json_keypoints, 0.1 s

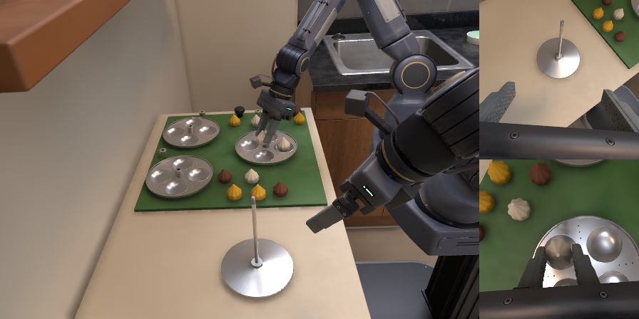R 477 -125 93, 38 22 -90, 50 -86 0, 32. L 381 370 283, 44 -36 -82, -64 -77 0, 110. Base. Camera 496 783 659, 5 -81 -58, -100 -2 -6
{"right": {"points": [432.5, -151.2, 201.0, 464.3, -102.1, 93.0, 490.6, -147.3, 92.9]}, "left": {"points": [328.4, 413.4, 381.5, 339.8, 319.8, 282.9, 423.1, 419.6, 283.4]}, "base": [0.0, 0.0, 0.000]}

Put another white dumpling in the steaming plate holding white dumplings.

{"right": {"points": [432.3, -151.2, 194.4, 464.6, -102.7, 86.4, 490.2, -146.7, 86.3]}, "left": {"points": [328.4, 413.5, 381.5, 339.7, 319.8, 283.0, 423.0, 419.6, 283.4]}, "base": [-0.2, -0.1, 0.000]}
